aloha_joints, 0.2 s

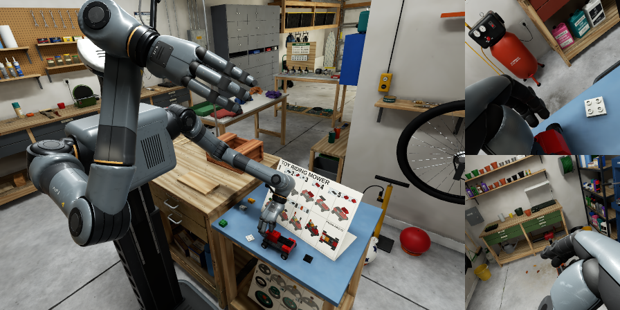R joints 78 17 -12 114 32 -114 101, 539 13 1608, 33 75 -57, 91 -41 -1, 96, tips 17 -13 122, 29 106 123, 6 107 125, -18 107 121. L joints -7 41 -2 95 78 -86 -90, 387 357 900, -1 -1 -100, 0 100 -1, 46, tips 17 -15 124, 26 -78 125, 6 -78 125, -13 -40 66. Torso joints 853. Base. Camera 832 -306 1687, -61 65 -46, 75 66 -7
[-0.122, 0.715, -0.032, 1.666, 1.367, -1.494, -1.569, 0.48, 0.017, -0.015, 0.124, 0.026, -0.078, 0.125, 0.006, -0.078, 0.125, -0.013, -0.040, 0.066, 1.356, 0.288, -0.206, 1.983, 0.562, -1.981, 1.762, 1.00, 0.017, -0.013, 0.122, 0.029, 0.106, 0.123, 0.006, 0.107, 0.125, -0.018, 0.107, 0.121, 0.853, 0.000, 0.000, 0.000]

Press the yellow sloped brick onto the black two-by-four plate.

[-0.320, 0.696, 0.083, 1.893, 1.352, -1.462, -1.430, 0.48, 0.017, -0.015, 0.124, 0.027, -0.079, 0.125, 0.006, -0.079, 0.125, -0.013, -0.041, 0.066, 1.359, 0.288, -0.204, 1.987, 0.563, -1.986, 1.764, 1.00, 0.017, -0.013, 0.122, 0.029, 0.106, 0.124, 0.006, 0.107, 0.125, -0.018, 0.107, 0.121, 0.852, 0.000, 0.000, 0.000]
